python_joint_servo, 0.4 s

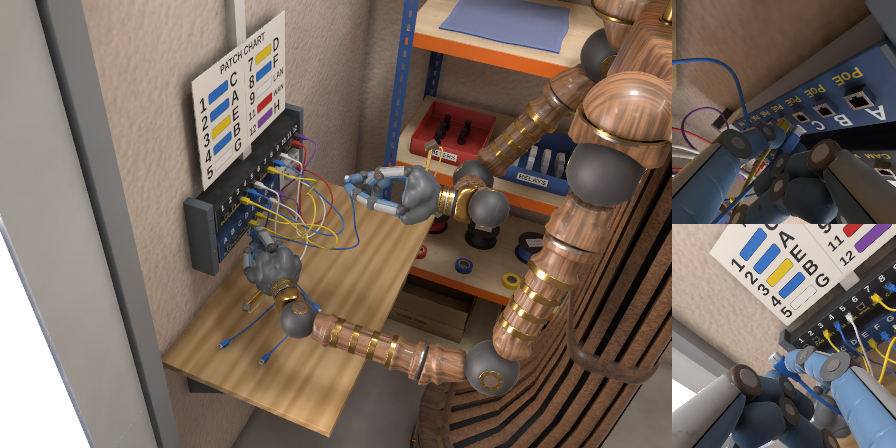R joints -8 31 -75 120 -57 -98 -123, 537 219 449, 100 8 -3, -3 -1 -100, 0, tips 0 21 146, 14 1 181, 0 -24 105, -14 1 181. L joints 75 22 -74 87 -71 48 4, 774 217 214, 68 -73 1, 73 68 0, 0, tips 0 -21 146, 13 2 182, 0 25 104, -13 3 181. Torso joints 483. Base. Camera 266 1226 1254, 22 -72 -66, -94 -34 5
right.servo_j([-0.143, 0.538, -1.312, 2.103, -0.990, -1.707, -2.153])
right.gripper.move(0.000)
right.move_thumb(0.000, 0.021, 0.146)
right.move_index(0.014, 0.001, 0.181)
right.move_middle(0.000, -0.024, 0.105)
right.move_ring(-0.014, 0.001, 0.181)
left.servo_j([1.312, 0.380, -1.298, 1.526, -1.244, 0.830, 0.065])
left.gripper.move(0.000)
left.move_thumb(0.000, -0.021, 0.146)
left.move_index(0.013, 0.002, 0.182)
left.move_middle(0.000, 0.025, 0.104)
left.move_ring(-0.013, 0.003, 0.181)
torso.move(0.483)
base.move(0.000, 0.000, 0.000)

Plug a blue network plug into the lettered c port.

right.move_thumb(0.000, 0.026, 0.141)
right.move_index(0.003, 0.000, 0.175)
right.move_middle(0.000, -0.026, 0.111)
right.move_ring(0.000, 0.001, 0.174)
left.servo_j([1.529, 0.202, -1.429, 1.669, -1.505, 0.691, 0.181])
left.move_thumb(0.000, -0.026, 0.140)
left.move_index(-0.002, 0.001, 0.174)
left.move_middle(0.000, 0.025, 0.111)
left.move_ring(-0.001, 0.003, 0.175)
